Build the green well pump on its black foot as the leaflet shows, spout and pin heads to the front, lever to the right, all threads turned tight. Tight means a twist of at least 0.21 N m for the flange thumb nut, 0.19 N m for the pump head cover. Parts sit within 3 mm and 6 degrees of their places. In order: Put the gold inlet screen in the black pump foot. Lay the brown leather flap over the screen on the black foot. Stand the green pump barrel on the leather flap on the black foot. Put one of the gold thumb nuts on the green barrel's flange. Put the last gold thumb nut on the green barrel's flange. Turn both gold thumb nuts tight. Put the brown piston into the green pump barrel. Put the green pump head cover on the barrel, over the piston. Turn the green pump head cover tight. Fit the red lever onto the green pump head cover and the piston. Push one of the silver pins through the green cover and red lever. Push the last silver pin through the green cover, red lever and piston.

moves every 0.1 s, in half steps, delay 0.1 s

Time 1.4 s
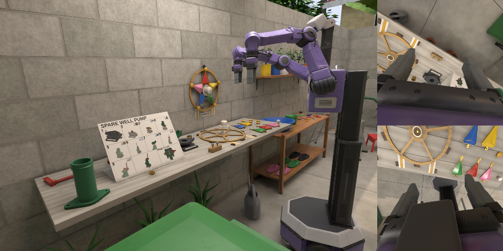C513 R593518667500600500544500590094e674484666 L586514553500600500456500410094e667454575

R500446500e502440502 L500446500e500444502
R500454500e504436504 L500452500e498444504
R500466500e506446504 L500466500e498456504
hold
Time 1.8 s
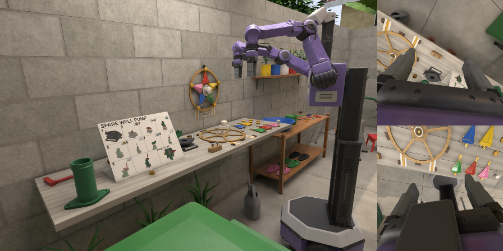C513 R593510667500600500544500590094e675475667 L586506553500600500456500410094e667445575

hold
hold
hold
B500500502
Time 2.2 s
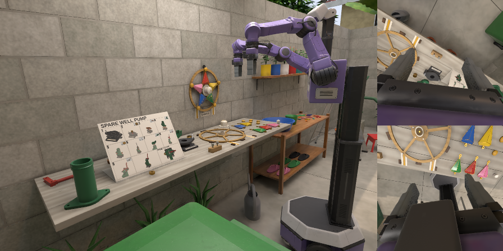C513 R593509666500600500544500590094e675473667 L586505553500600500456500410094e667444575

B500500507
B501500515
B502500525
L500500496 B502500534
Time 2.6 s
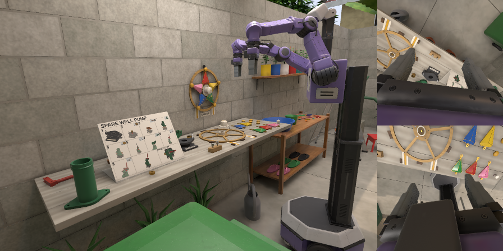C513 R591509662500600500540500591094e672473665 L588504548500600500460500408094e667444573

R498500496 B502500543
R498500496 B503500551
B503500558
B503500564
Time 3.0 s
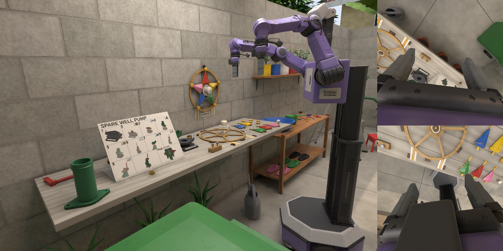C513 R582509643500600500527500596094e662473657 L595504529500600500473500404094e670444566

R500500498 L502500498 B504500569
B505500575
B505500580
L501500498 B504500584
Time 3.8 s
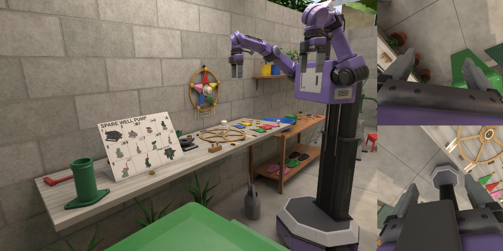C513 R573509575500600500482500598094e639474623 L635505479500600500518500402094e687444545

B505500587
B505500584
B505500581
B504500577
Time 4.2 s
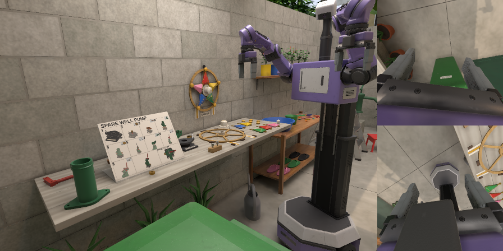C513 R581509539500600500459500591094e633474602 L664505461500600500541500409094e698444538

B504500573
R500500503 B504500567
B504500560
B503500552
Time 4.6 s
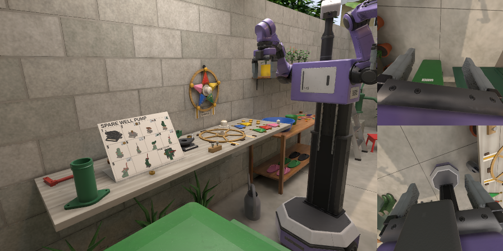C513 R594509513500600500442500582094e632474585 L690505452500600500558500419094e709444534

R497500504 L496500502 B502500544
B502500536
L497498503 B502500528
R497498503 B502500519
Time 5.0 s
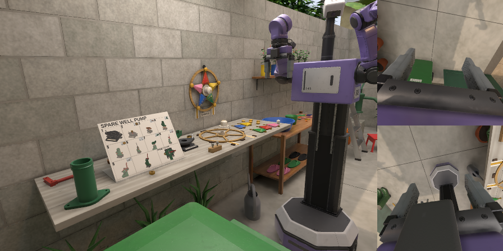C513 R603509499500600500434500575094e633473575 L706505450500600500567500425094e715444533

B501500510
L496500501 B502500502
R497500503 B507500497
B514500493
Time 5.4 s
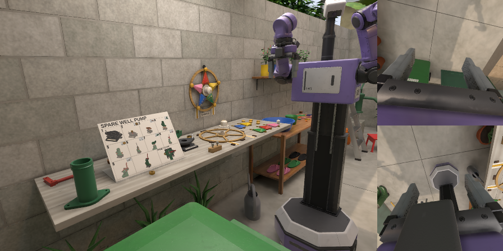C513 R603509497500600500432500574094e633473573 L707504449500600500568500426094e715444532

B522500489
B529500486
B536500484
B542499481
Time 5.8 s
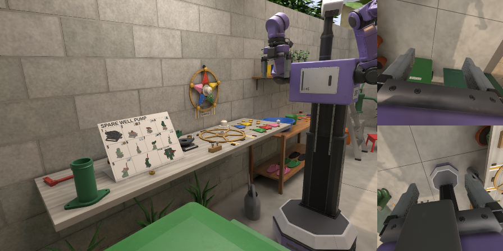C513 R591509494500600500435500576094e624473569 L693504442500600500565500424094e704444525

L497500499 B548499478
L496500500 B554499476
B559499474
B563498470
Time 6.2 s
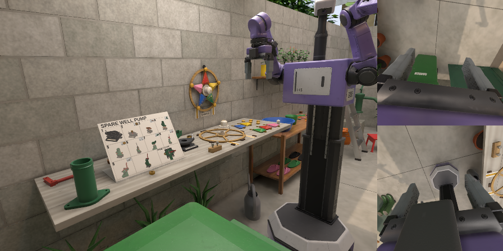C513 R569508489500600500441500580094e606473562 L666504430500600500560500420094e683444512

R496502500 B567498468
B571498468
B573498467
L498498501 B575498465
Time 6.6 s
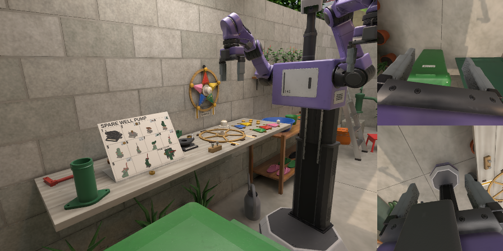C513 R541509486500600500447500585094e588473556 L634505419500600500553500415094e662444501

B575498465
B576497465
B575497464
B575497466
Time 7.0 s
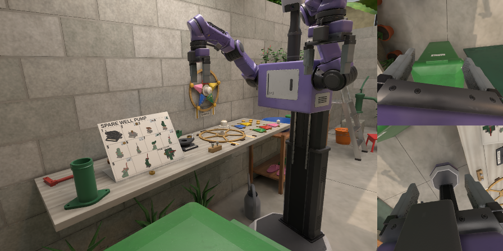C513 R503509484500600500458500591094e554472549 L586505407500600500543500410094e620444484

B573498468
B570498469
B566498470
B562498471
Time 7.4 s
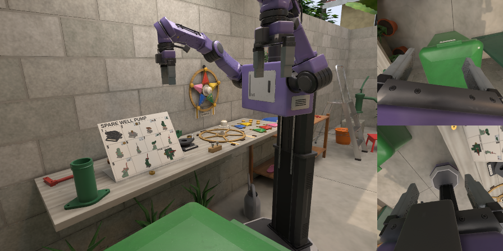C513 R471509486500600500466500594094e528472545 L547505401500600500534500406094e588444475

B558498473
B553498476
B548499479
R503498500 B541499483
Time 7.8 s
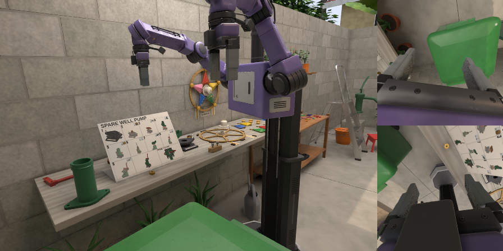C513 R446509490500600500473500596094e508472545 L516505400500600500527500404094e562444470

L506500500 B534499485
B527499487
R507496501 L509498502 B521499491
B514500494
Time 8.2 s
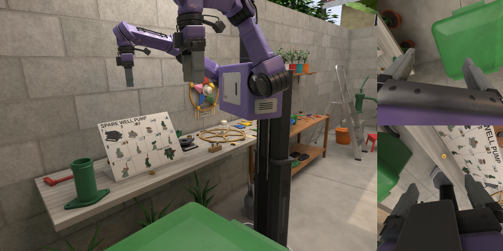C513 R433509492500600500477500597094e497473545 L500505400500600500524500403094e549444468

hold
hold
hold
hold
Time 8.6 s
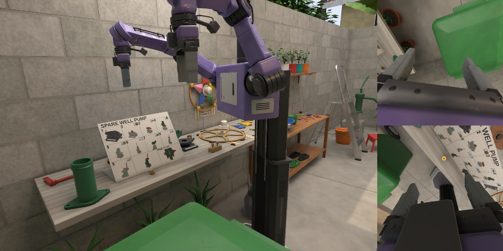C513 R432509492500600500477500597094e495473544 L499505399500600500523500403094e547444468

R499500502
hold
hold
hold
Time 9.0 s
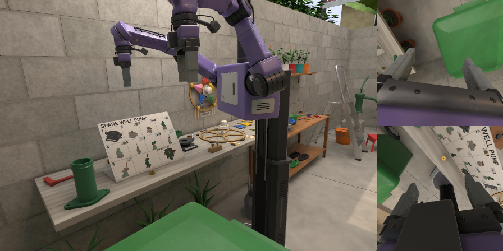C513 R432509493500600500477500597094e495473545 L498505400500600500523500403094e547444468

hold
hold
hold
hold
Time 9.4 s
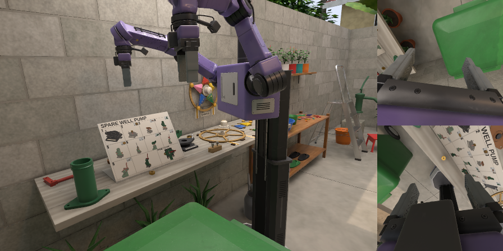C513 R432509493500600500477500597094e495473545 L499504400500600500523500403094e547444468

hold
B500500507
B499500520
B498500538
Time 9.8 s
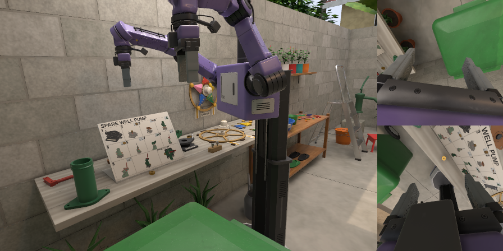C513 R432509490500600500475500597094e495473543 L501504399500600500525500403094e548444468

R504498495 L505500497 B497500552
R505498491 B496500563
L507500496 B496500571
B496500575
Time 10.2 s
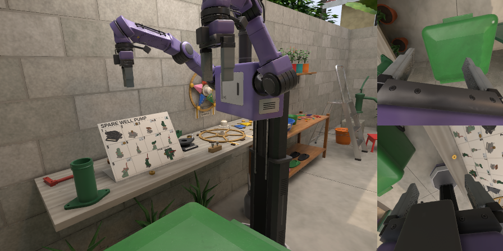C513 R442509465500600500459500591094e494473528 L525505387500600500541500409094e559444464

B496500575
B496500570
B496500563
B497500552
